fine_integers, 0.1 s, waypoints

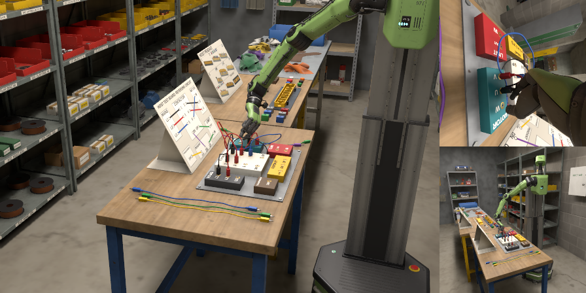R 130 -595 868, 40 -45 -80, 75 66 0, 5, tips 15 33 124, 16 64 125, 7 42 72, -10 40 63. Base. Camera 2037 -8 1676, -86 -31 -40, -35 94 1
13037,-59489,86836,10434,23010,-3477,550,1496,3257,12416,1605,6366,12550,658,4248,7212,-981,4012,6313,0,0,0

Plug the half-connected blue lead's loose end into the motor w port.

12631,-59274,87673,10427,22914,-3586,1365,1485,2690,12453,1377,6904,12556,675,4199,7234,-983,4043,6628,5,0,3
